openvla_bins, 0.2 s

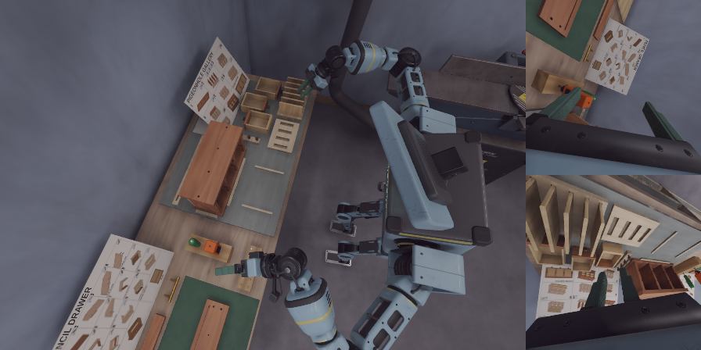R 179 -381 1171, -57 47 68, 29 88 -37, 24. L -99 300 788, -87 26 42, -48 -29 -83, 110. Base. Camera 1182, -3 -38 -92

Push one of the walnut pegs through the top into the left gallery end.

128 128 128 128 128 128 55 128 128 128 128 128 128 255 134 137 127
